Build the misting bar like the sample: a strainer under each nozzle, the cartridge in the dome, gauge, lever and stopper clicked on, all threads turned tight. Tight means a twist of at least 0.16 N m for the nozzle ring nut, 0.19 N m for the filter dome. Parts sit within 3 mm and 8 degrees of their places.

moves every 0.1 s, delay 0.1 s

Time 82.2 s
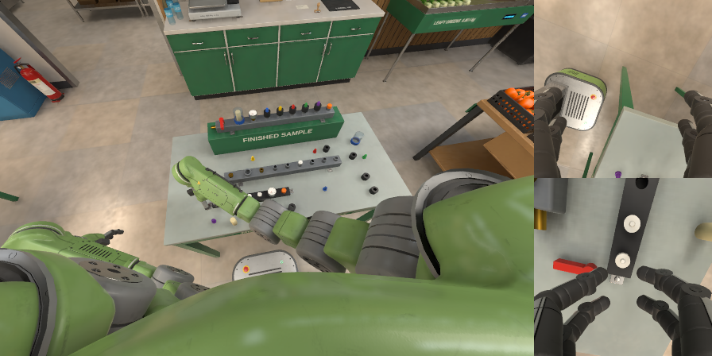C562 R435688318500600500544500410031t518476646i518523647m482523647r482477647e501626278 L368670260500600500449500586126t518574647i518426647m482426647r482574647e438630237 E490562

hold
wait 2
R502499500
hold
hold
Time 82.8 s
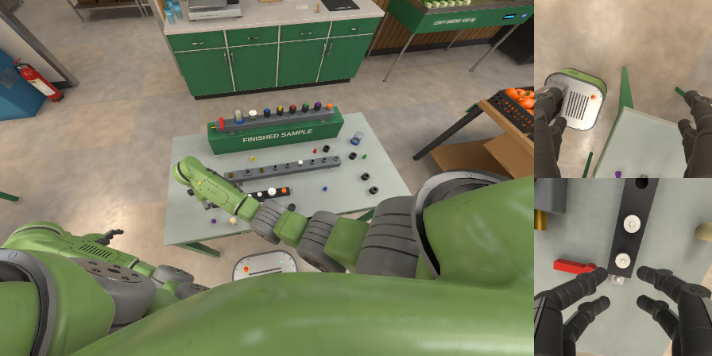C562 R435688319500600500543500410031t518476646i518523647m482523647r482477647e502627278 L368670260500600500449500586126t518574647i518426647m482426647r482574647e438630237 E490562

hold
R502508499
R503516499
R502517499
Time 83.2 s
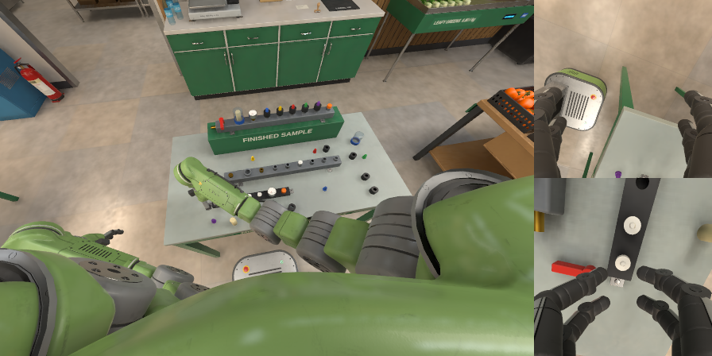C562 R436690319500600500544500410031t518476646i518523647m482523647r482477647e502627278 L368670260500600500449500586126t518574647i518426647m482426647r482574647e438630237 E490562

R501516500
R501513499
R501510499t500502500i500496500m500497500r500503500
R501506499t500505500i500494500m500495500r500505500
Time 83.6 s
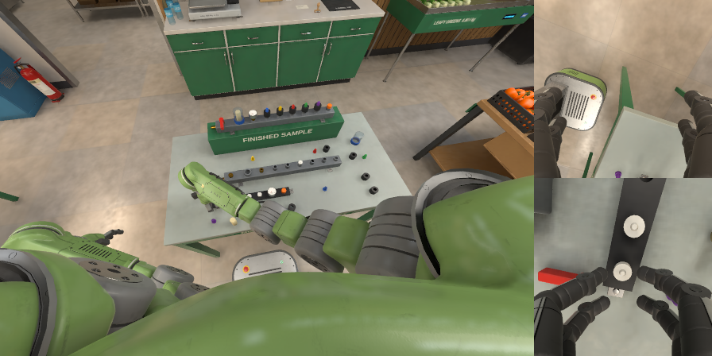C562 R436697319500600500543500410031t518476646i518523647m482523647r482477647e501628278 L368670260500600500449500586126t518574647i518426647m482426647r482574647e438630237 E490562

R502504499m500495500r500505500
Rt500505500i500495500m500495500r500505500
Rt500505500m500495500r500505500
Rt500503499i500494498m500494498r500505498
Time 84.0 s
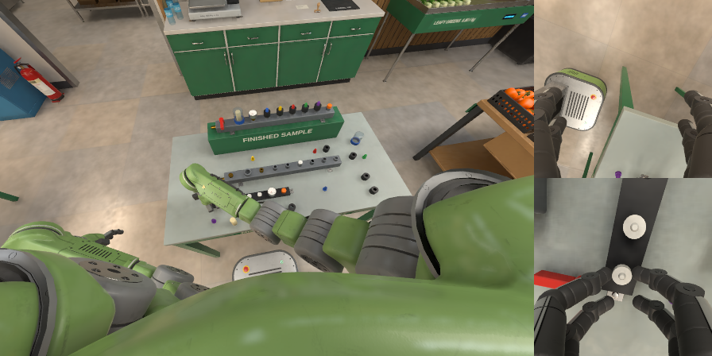C562 R436699319500600500543500410019t518482647i518517647m482517647r482483647e501628279 L368670260500600500449500586126t518574647i518426647m482426647r482574647e438630237 E490562

Rt500506497i500488495m500490496r500510496
R501498499t500509496i500483493m500487494r500513494
R501494499i500485494m500490496r500510496
R501489499t500510497r500507498
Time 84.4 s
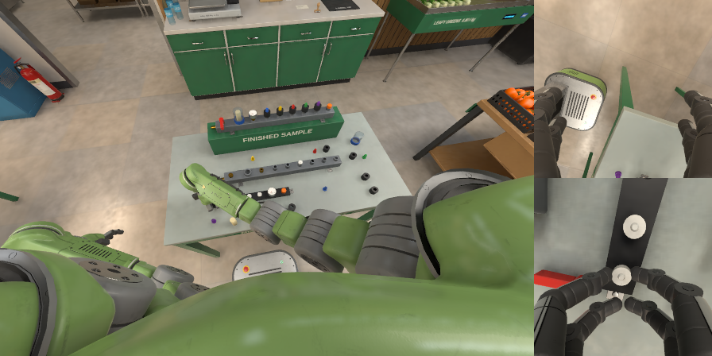C562 R436697319500600500543500410016t518483646i518515646m482506642r482493642e502628278 L368670260500600500449500586126t518574647i518426647m482426647r482574647e438630237 E490562

R501483499r500504499
R502478500
R507471503t500510496
R514467508
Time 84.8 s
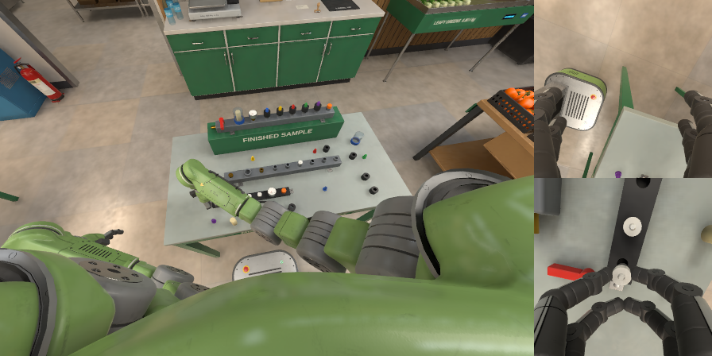C562 R437688319500600500543501410016t518483646i518515646m482507643r482494643e503628278 L368670260500600500449500586126t518574647i518426647m482426647r482574647e438630237 E490562

R526470516
R537477522
R543484525
R545491527
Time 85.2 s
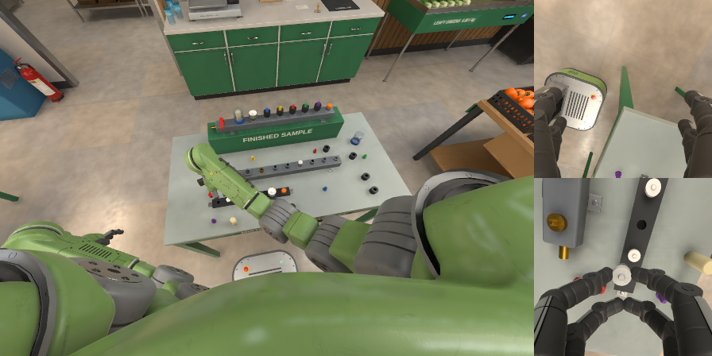C562 R450678328499600500543501410016t518483646i518515646m482507643r482494643e510629280 L368670260500600500449500586126t518574647i518426647m482426647r482574647e438630237 E490562

R546496528
R546498528
R545499527
R545500526
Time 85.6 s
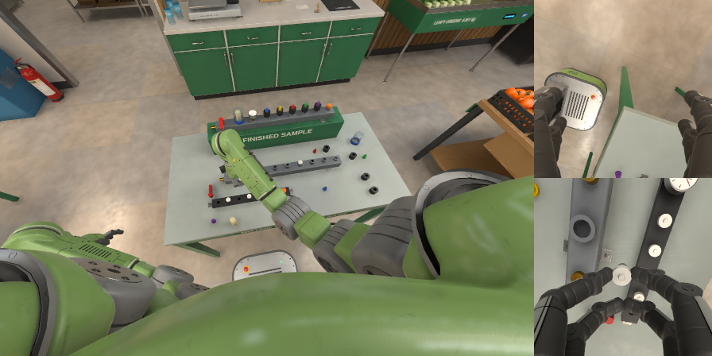C562 R467677339499600500543500410016t518483646i518515646m482507643r482494643e517629282 L368670260500600500449500586126t518574647i518426647m482426647r482574647e438630237 E490562

R545499527
R545499527
R544500526
R543500525
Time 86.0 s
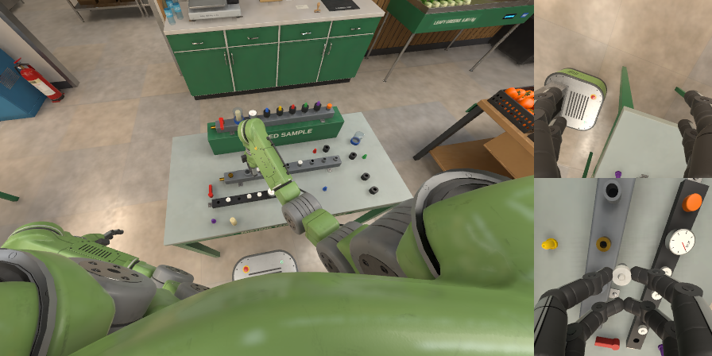C562 R489677353499600500543500410016t518483646i518515646m482507643r482494643e526629287 L368670260500600500449500586126t518574647i518426647m482426647r482574647e438630237 E490562

R538499522
R530500518
R520502512
R512504506
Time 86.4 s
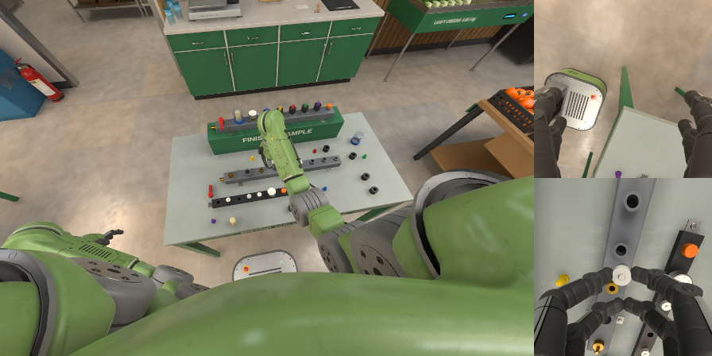C562 R502677361499600500543500410016t518483646i518515646m482507643r482494643e530628291 L368670260500600500449500586126t518574647i518426647m482426647r482574647e438630236 E490562

R506503502
hold
hold
hold
hold
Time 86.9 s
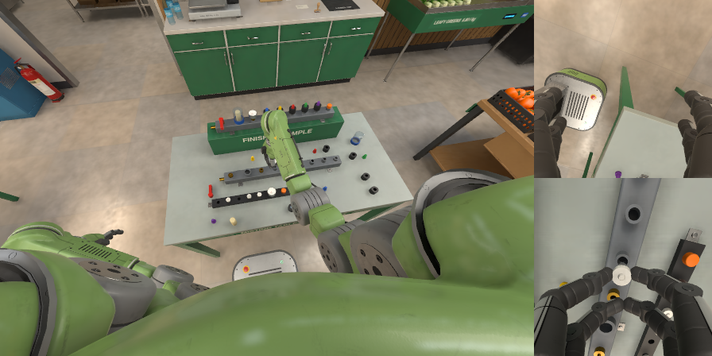C562 R503678362500600500543500410016t518483646i518515646m482507643r482494643e530629291 L368670260500600500449500586126t518574647i518426647m482426647r482574647e438630236 E490562

R501508499
R501516499500500499500
R501517499
R501515499
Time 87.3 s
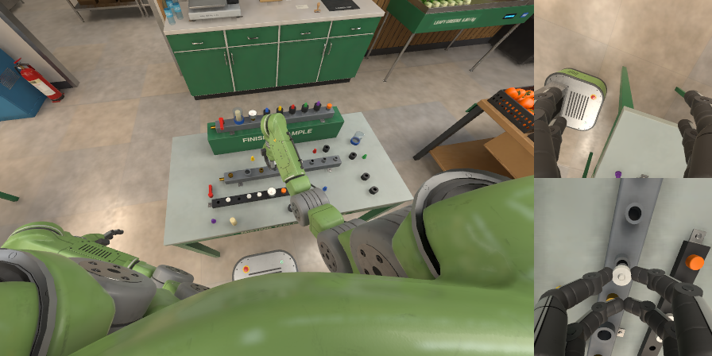C562 R503683362501600500543500410016t518483646i518515646m482507643r482494643e530629291 L368670260500600500449500586126t518574647i518426647m482426647r482574647e438630236 E490562

R501513499
R501510499t500508497i500490497m500497499r500503499
R501506499t500503499i500496499m500499500r500501500
R501503499t500499500i500501500m500501500r500499500
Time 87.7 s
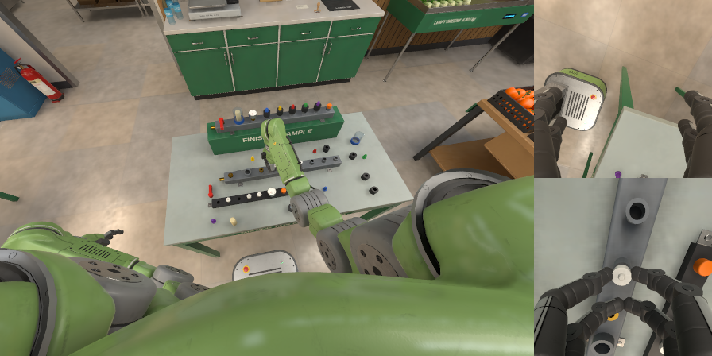C562 R503688362501600500543499410016t518483646i518515646m482507643r482494643e530631290 L368670260500600500449500586126t518574647i518426647m482426647r482574647e438630236 E490562

R501501500t500498500m500501500r500499500
Rt500498500i500501500m500502500r500498500
R501499499t500498500i500502500m500503500r500497500
Rt500496500i500505500m500508501r500492501
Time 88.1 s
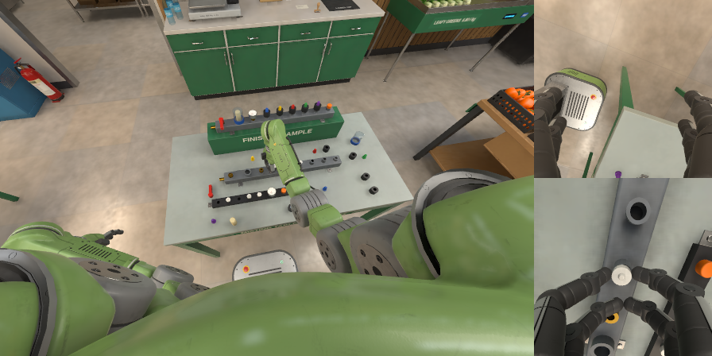C562 R503689362501600500543500410021t518481646i518517647m482509643r482492643e530631290 L368670260500600500449500586126t518574647i518426647m482426647r482574647e438630236 E490562

Rt500496500m500510502r500490502
Rt500498500i500504500m500510503r500490503
R501498499m500507502r500492502
R501494499m500505502
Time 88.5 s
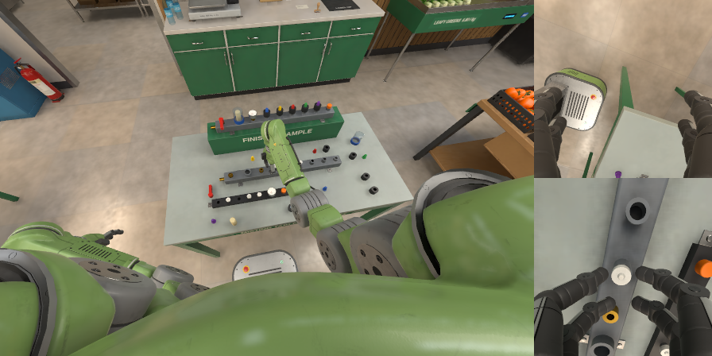C562 R503689362501600500543500410028t518477646i518522647m482518645r482482645e530631290 L368670260500600500449500586126t518574647i518426647m482426647r482574647e438630236 E490562

R501490499r500497501
R501488499
R495487495t500499500i500501500m500502500r500498501
R483486487
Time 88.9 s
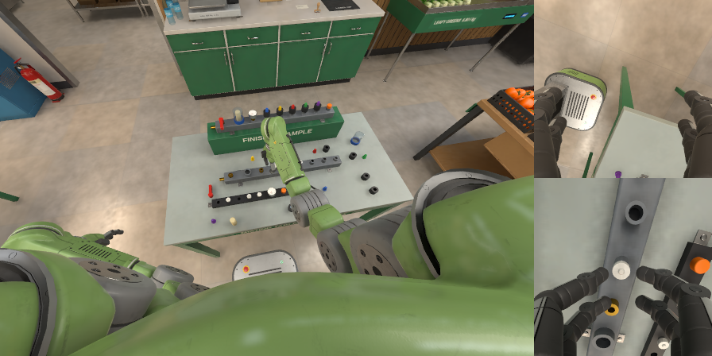C562 R502684362501600500543500410029t518477646i518522647m482522647r482478647e530630290 L368670260500600500449500586126t518574647i518426647m482426647r482574647e438630236 E490562

R472489478
R464494473r500499500
R461498470
R459499469
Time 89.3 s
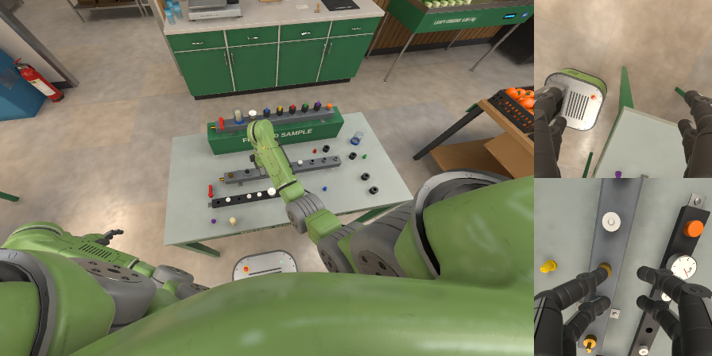C562 R488681351501600500543500410031t518477646i518523647m482523646r482477647e526631285 L368670260500600500449500586126t518574647i518426647m482426647r482574647e438630237 E490562

R460500470
R460500470
R460499470
R460499470
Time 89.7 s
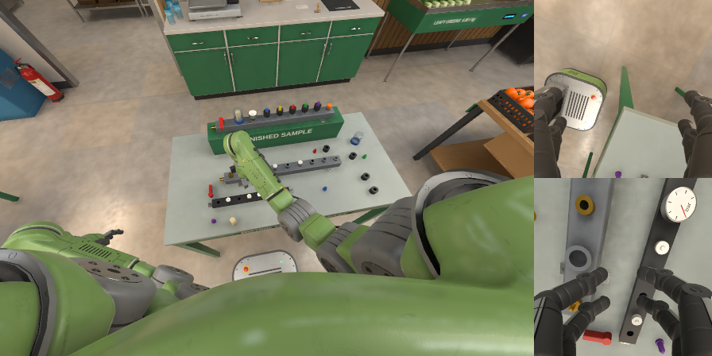C562 R470681337501600501543500410031t518477646i518523647m482523646r482477647e519631280 L368670260500600500449500586126t518574647i518426647m482426647r482574647e438630237 E490562

R460500470
R461501470
R466505474
R474510480
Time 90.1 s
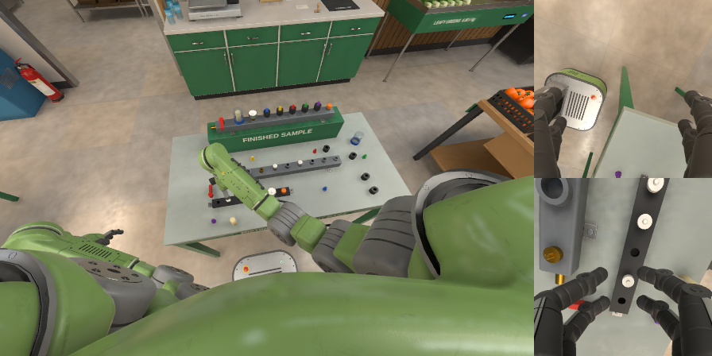C562 R453682325502600500543500410031t518477646i518523647m482523646r482477647e512630278 L368670260500600500449500586126t518574647i518426647m482426647r482574647e438630237 E490562

R483512486
R492512492
R498509497
hold
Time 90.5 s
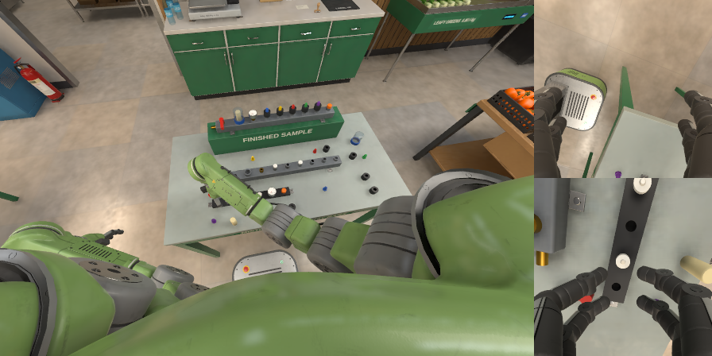C562 R448687321501600500543499410031t518477646i518523647m482523646r482477647e510631277 L368670260500600500449500586126t518574647i518426647m482426647r482574647e438630237 E490562

R501499500500500501500
hold
hold
R502508499
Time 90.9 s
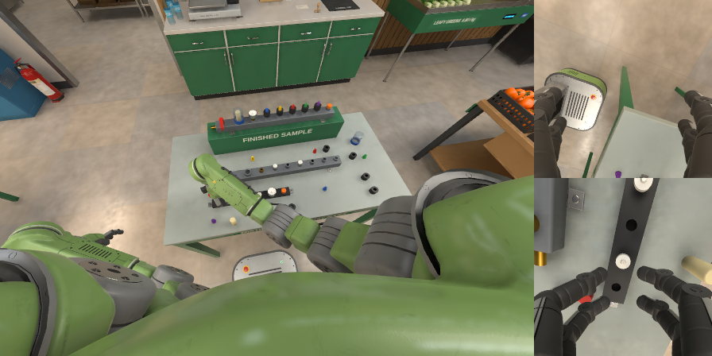C562 R447687321501600500543500410031t518476646i518523647m482523646r482477647e510631277 L368670260500600500449500586126t518574647i518426647m482426647r482574647e438630237 E490562

R502516499
R502518499
R501516499
R502514499
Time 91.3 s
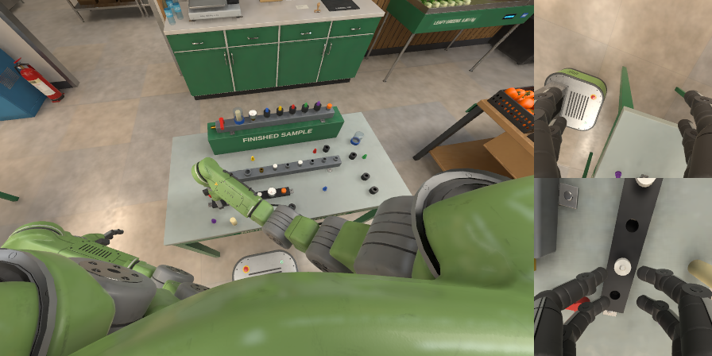C562 R448695321501600500543499410031t518476646i518523647m482523646r482477647e510632276 L368670260500600500449500586126t518574647i518426647m482426647r482574647e438630237 E490562

R501510499t500502500i500497500m500497500r500503500
R501506500t500505500i500495500m500495500r500506500
R501503499i500495500
R501501499t500505500i500495500m500495500r500506500
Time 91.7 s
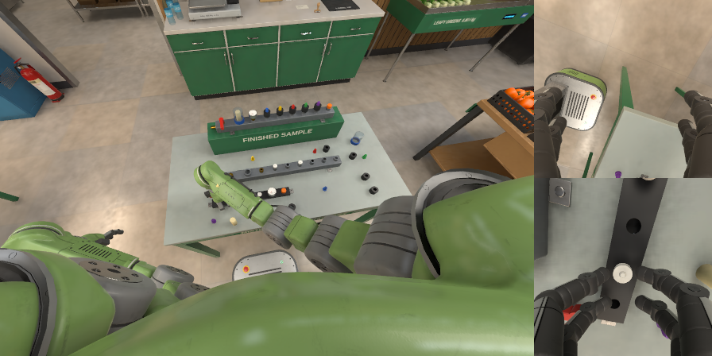C562 R448698321501600500543500410025t518480646i518520647m482520647r482480647e510633277 L368670260500600500449500586126t518574647i518426647m482426647r482574647e438630237 E490562

R501500499t500505500i500496500m500495500
Rt500503499i500495498m500495498r500506498
Rt500506498i500489496m500490497r500510496
Rt500509496i500484494m500487495r500514494
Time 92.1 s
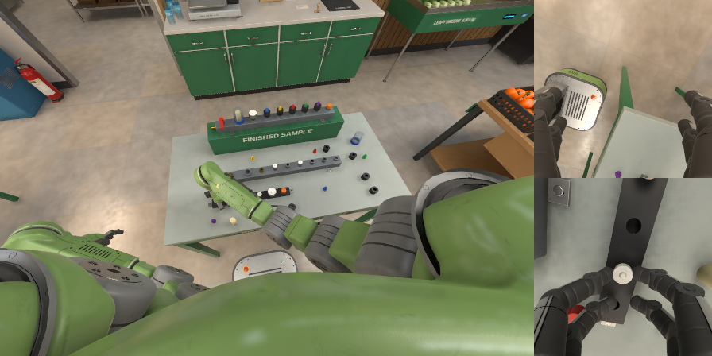C562 R448698321501600500543500410018t518483647i518517647m482515646r482486646e510633276 L368670260500600500449500586126t518574647i518426647m482426647r482574647e438630237 E490562

R501494499
R501488499t500511496m500492497r500508497
R501483499i500486495
R503478500500499500500m500495498
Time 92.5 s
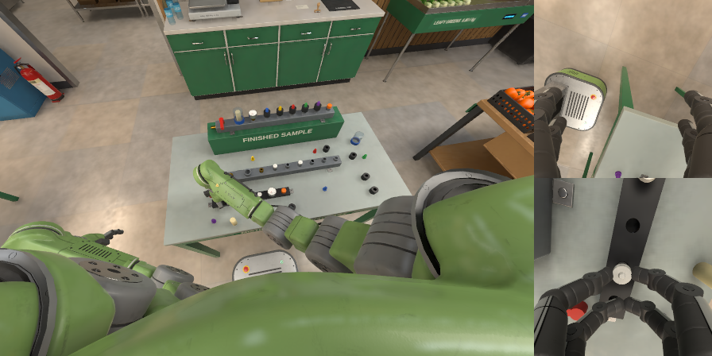C562 R448694321500600500543500410016t518484646i518516646m482507643r482494643e511632276 L368670260500600500449500586126t518574647i518426647m482426647r482574647e438630237 E490562

R508471503500495500500r500505498
R516465508500491500500
R530469515500487500500t500509497i500487495m500496498r500503499
R541477521500484500500m500497499
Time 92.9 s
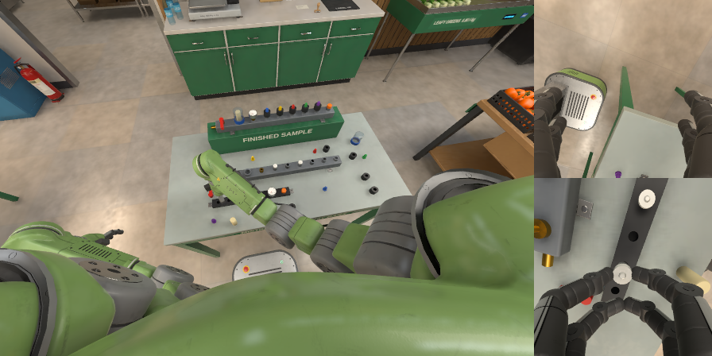C562 R453682324500600500552500415016t518484646i518516646m482507643r482494643e513631277 L368670260500600500449500586126t518574647i518426647m482426647r482574647e438630237 E490562

R547486524500482499500t500508497i500488496
R549492526500482499500m500498499r500502499
R550496526500482499500i500489496m500499499
R550499525500482499500t500507498i500490497m500499500r500501500
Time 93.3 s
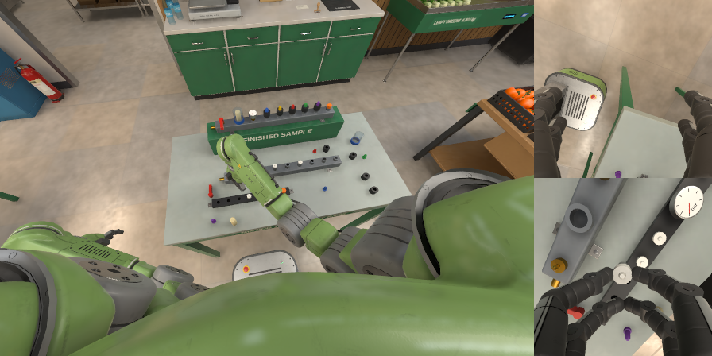C562 R472677335499600500572501431016t518484646i518516646m482507643r482494643e521631278 L368670260500600500449500586126t518574647i518426647m482426647r482574647e438630237 E490562

R549500525500482499500m500499500
R549500525500482499500
R550500525500482500500t500506498i500491497m500499500r500499500
R549499525500482500500t500505498i500493497m500501500r500498500
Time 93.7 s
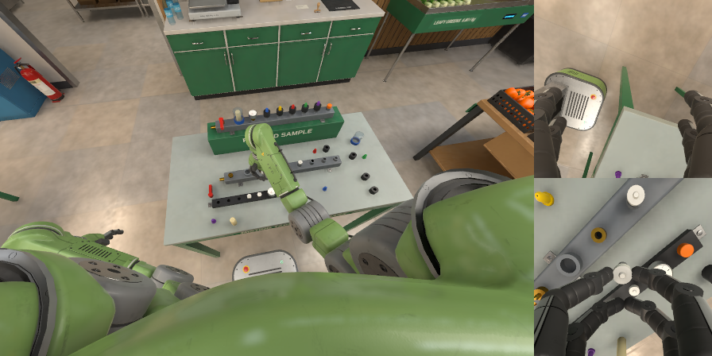C562 R496677348499600500590500456016t518484647i518516647m482508644r482494644e531630281 L368670260500600500449500586126t518574647i518426647m482426647r482574647e438630237 E490562

R549499525501482499500t500504499i500494498m500503501r500497501
R547499525501482499500t500503499i500495499m500504501r500497502
R542499522501482499500t500504498i500494498m500502500r500498501
R535500517501484499500t500505498e509498512
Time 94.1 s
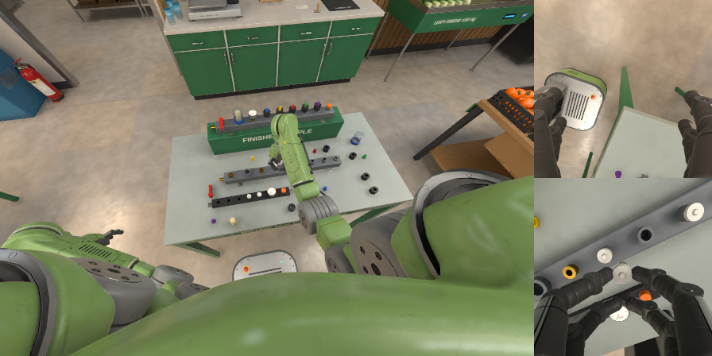C562 R516677359500600500598500482017t518483647i518517647m482511645r482490645e536627286 L368670260500600500449500586126t518574647i518426647m482426647r482574647e437630236 E490562

R524503511500489500500e506500508
R513504506500495500500t500506498i500491497m500497499r500503499e503500505
R506503502t500509497i500487495m500494498r500507497e501500502
Ri500486495m500493498r500507497e500501500
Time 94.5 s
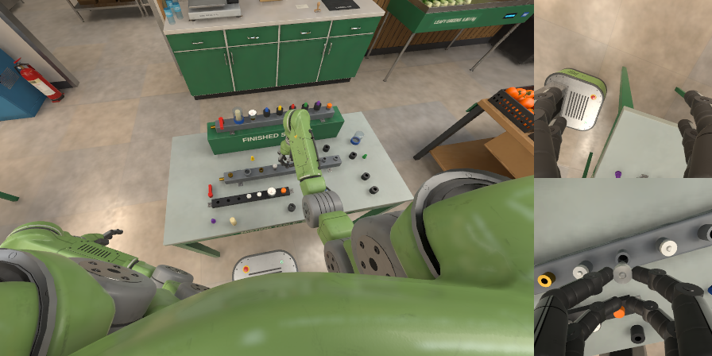C562 R523678363500600500600500492017t518484646i518516647m482510644r482491644e537626288 L368669260500600500449500586126t518574647i518426647m482426647r482574647e437629236 E490562

Rt500509497
Rt500508497i500488496m500498499r500502499
Rt500507498i500490497m500499500r500501500
Rt500506498i500492498m500501501r500499501
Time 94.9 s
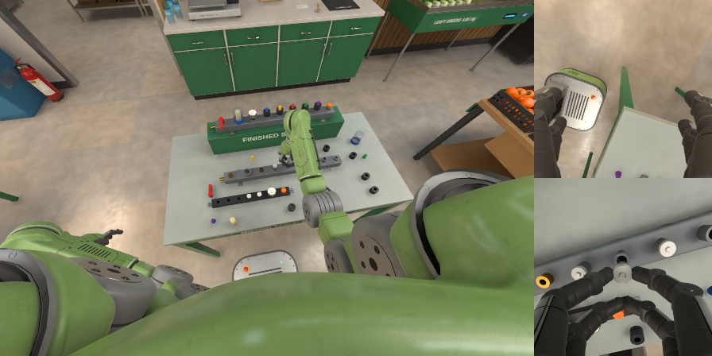C562 R523678363500600500600500492016t518484646i518516647m482507643r482494643e538627288 L368669260500600500449500586126t518574647i518426647m482426647r482574647e438629237 E490562

R500504500t500505498i500493498m500502501r500498501
R500511500t500504499i500494498m500503501r500497501
R500516499501499500500t500503499i500495498m500504501r500497501
R500517499m500504501r500497501
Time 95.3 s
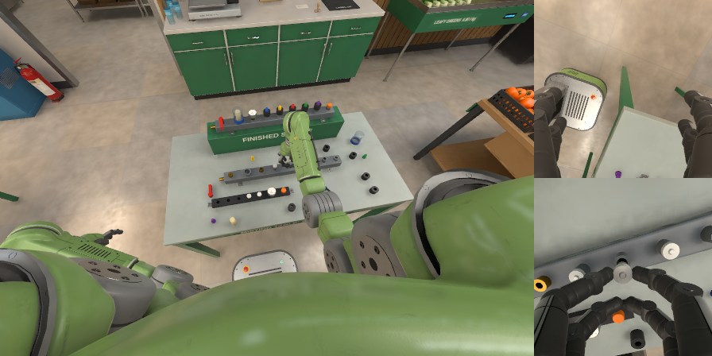C562 R523682363500600500600500493017t518483647i518516647m482510645r482491645e538628287 L368669260500600500449500586126t518574647i518426647m482426647r482574647e437629236 E490562

R500514499500500500500t500503499i500496499r500497501
R501511499
R501508499t500502499i500498499m500500501r500499500
R501505499t500499500i500499500m500499500r500501500
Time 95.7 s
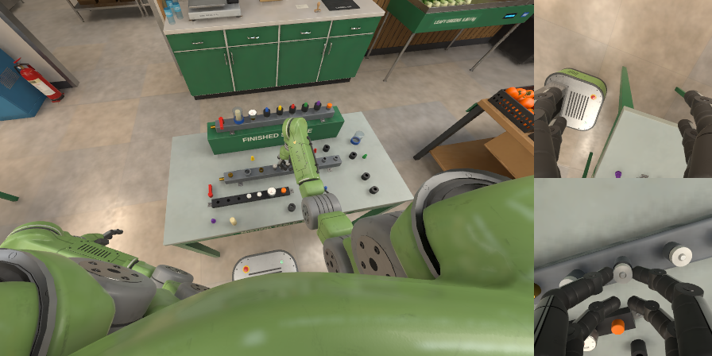C562 R523687363500600500600500493018t518483647i518517647m482513645r482489645e538630287 L368669260500600500449500586126t518574647i518426647m482426647r482574647e437629236 E490562

R501503499i500501500m500500499r500501500
Rt500498500i500502500m500501499r500499500
Rt500498500i500503500m500503500r500498500
Rt500497500i500503500m500504501r500497500
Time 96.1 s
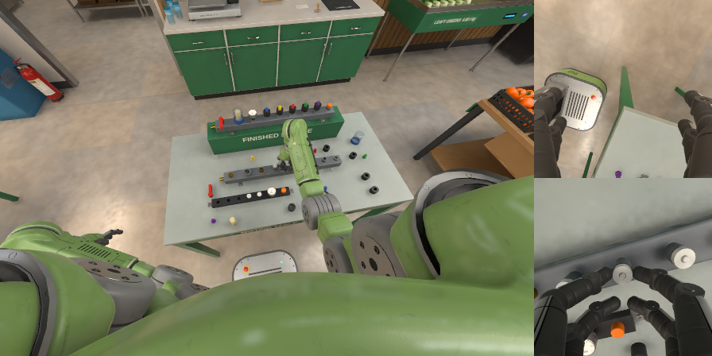C562 R523688363500600500600500493021t518482647i518518647m482512645r482489645e538630287 L368669260500600500449500586126t518574647i518426647m482426647r482574647e437629237 E490562

Rt500496500i500504500m500507501r500491501
Rm500507501r500491501
Rm500506501r500492501
Rm500504501
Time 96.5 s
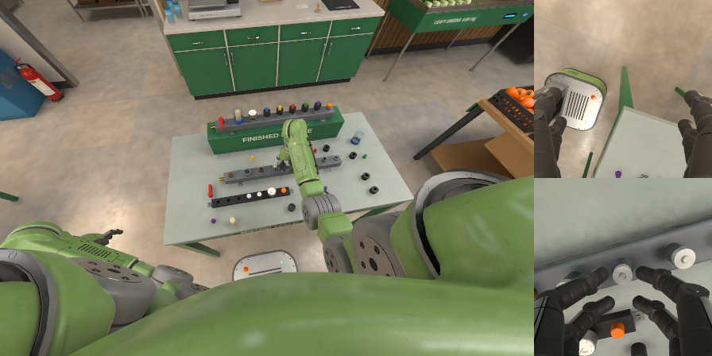C562 R523688363500600500600500493029t518478647i518522647m482519646r482481646e538630287 L368669260500600500449500586126t518574647i518426647m482426647r482574647e437629236 E490562

R500497499
R501494499
R501491499i500500499r500499500
R501488499
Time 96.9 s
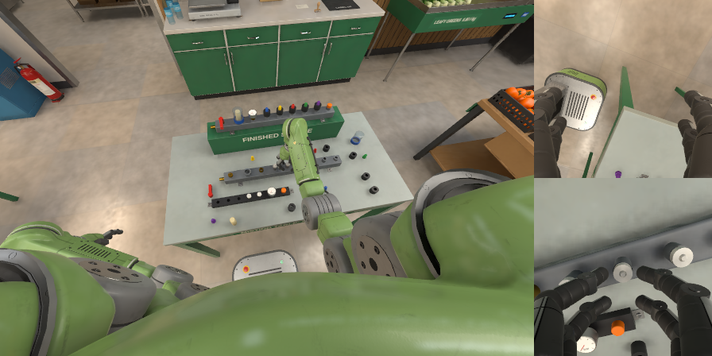C562 R523686363500600500600500493029t518477647i518523647m482522647r482478647e538629287 L368669260500600500449500586126t518574647i518426647m482426647r482574647e437629236 E490562

R495486495500501500500t500499500i500501500m500502500r500498500
R483486486500504500500i500501500
R472489477500507500500
R463494470500510500500
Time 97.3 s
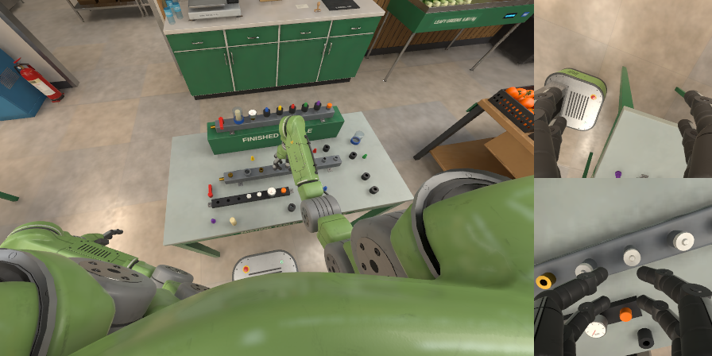C563 R517681359500600501599500489031t518477647i518523647m482523647r482477647e537629285 L368669260500600500449500586126t518574647i518426647m482426647r482574647e437629236 E490562

R459498467500512500500
R458500467499512500500
R458500467499512500500
R458500467500512501500
